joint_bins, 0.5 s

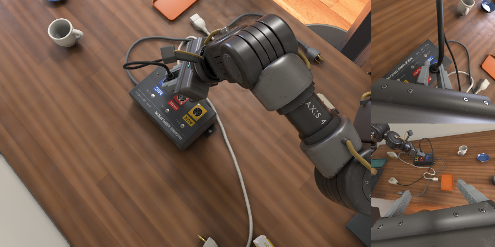R joints 111 31 -69 138 -62 -5 -36, 410 -8 317, 34 72 -61, 90 -43 -1, 110. L joints 53 68 -38 125 -80 -27 -55, 533 405 102, 63 -9 -77, -14 -99 0, 18. Torso joints 695. Camera 422 691 737, 10 -29 -95, -99 -9 -8

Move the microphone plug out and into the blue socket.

127 129 128 127 128 128 127 255 143 124 100 121 141 121 127 0 128
